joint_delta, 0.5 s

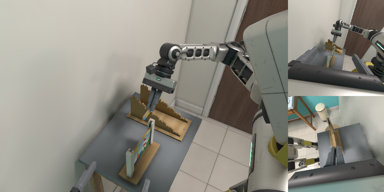R joints 81 60 -70 108 -68 72 -37, 435 -151 1072, 7 61 -79, 99 -12 0, 5. L joints 38 41 11 111 -61 92 -32, 380 201 1224, 12 -97 -23, -99 -11 -8, 110. Torso joints 437. Base. Camera 259 393 1685, 25 -67 -70, -92 -38 3

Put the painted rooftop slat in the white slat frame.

R514352470512402446656495
